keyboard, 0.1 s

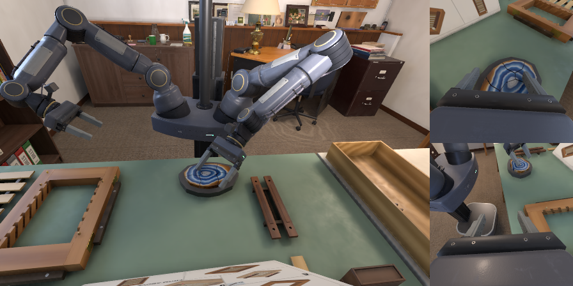R -404 389 592, 83 55 2, 3 -1 -100, 72. L 4 462 462, -57 58 -58, -71 0 70, 98. Base. Camera 1308, 2 59 81, 100 -4 0

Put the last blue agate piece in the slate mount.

L> r10 w1
